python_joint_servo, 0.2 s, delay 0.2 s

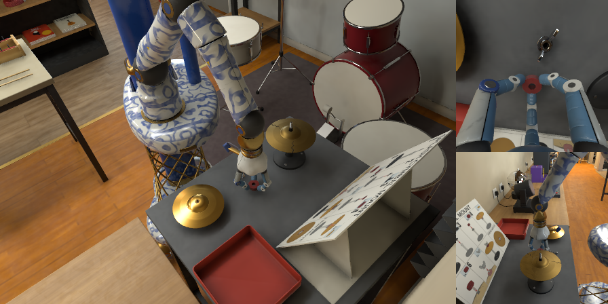R joints -29 36 -3 114 4 31 -70, 436 191 25, -1 0 -100, -6 100 0, 28, tips 0 -21 146, 18 11 146, -20 11 146. Torso joints 504. Base. Camera 1015 -16 824, -67 16 -72, 33 94 -9
arm.servo_j([-0.514, 0.623, -0.055, 1.981, 0.066, 0.546, -1.220])
arm.gripper.move(0.028)
arm.move_thumb(0.000, -0.021, 0.146)
arm.move_index(0.018, 0.011, 0.146)
arm.move_middle(-0.020, 0.011, 0.146)
torso.move(0.504)
base.move(0.000, 0.000, 0.000)

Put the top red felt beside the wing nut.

arm.servo_j([-0.513, 0.628, -0.054, 1.983, 0.066, 0.537, -1.220])
arm.gripper.move(0.013)
arm.move_thumb(0.000, -0.012, 0.143)
arm.move_index(0.006, 0.004, 0.140)
arm.move_middle(-0.008, 0.005, 0.141)
